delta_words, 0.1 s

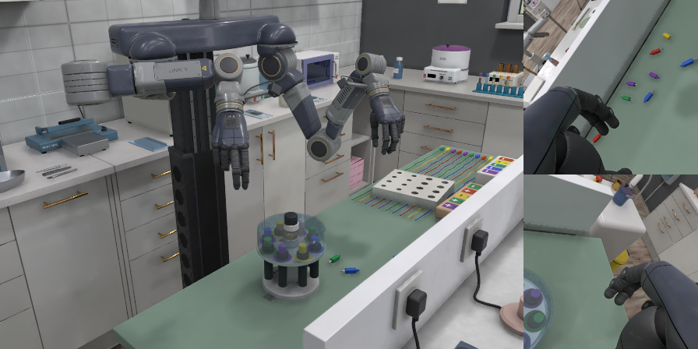R -56 387 945, 0 100 0, 7 0 -100, 60, tips 15 9 124, 24 84 125, 6 84 125, -10 40 66, -22 39 59. L 327 430 1256, 0 100 0, -28 0 96, 46, tips 15 -16 125, 24 -77 126, 6 -77 126, -10 -40 66, -21 -39 60. Base. Camera 677, -1 38 93, 100 2 0

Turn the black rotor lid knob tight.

R left 24 up 21 near 3 tipaway 0 close 1t500500500i500500500m500500500r500500499l500500500 L right 0 tipaway 0 open 1t500500500i500501500m500500500r500500499l500500500 B500500500
